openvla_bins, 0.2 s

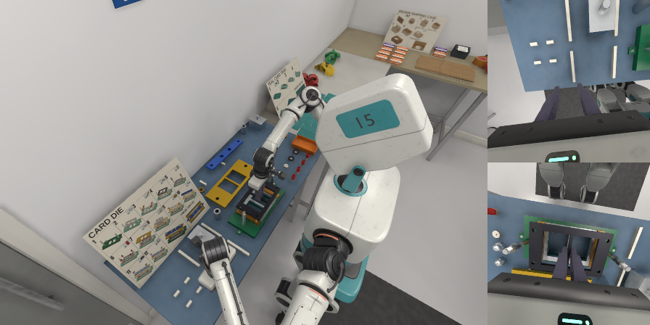R 68 151 1101, -1 66 75, -55 62 -56, 8. L -78 401 838, -2 66 75, 52 -64 57, 44. Base. Camera 1896, 2 -66 -75

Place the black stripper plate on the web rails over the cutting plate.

128 128 128 128 128 128 1 128 128 128 128 128 128 88 128 128 128
